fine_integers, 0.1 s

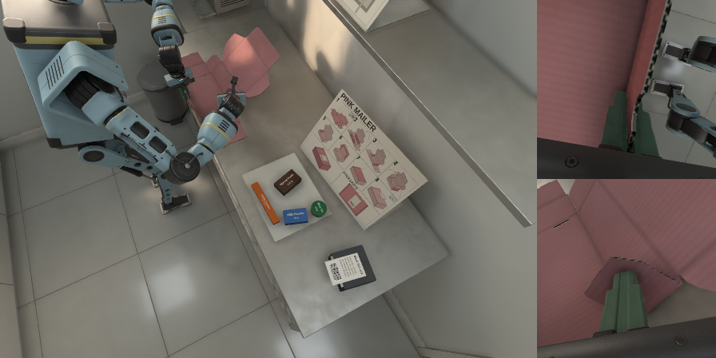R 486 -140 71, 24 77 -59, 95 -31 -2, 0. L 312 -22 25, 2 -15 -99, -100 -3 -1, 3. Base. Camera 243 -1005 1071, 19 39 -90, 90 -44 0
48582,-14027,7096,-19457,-13990,-9791,0,31226,-2176,2451,21827,-21167,1770,265,0,0,0

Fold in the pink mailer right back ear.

49929,-12109,5529,-20856,-12993,-10044,43,31207,-2182,2354,21817,-21155,1671,90,-17,-17,1
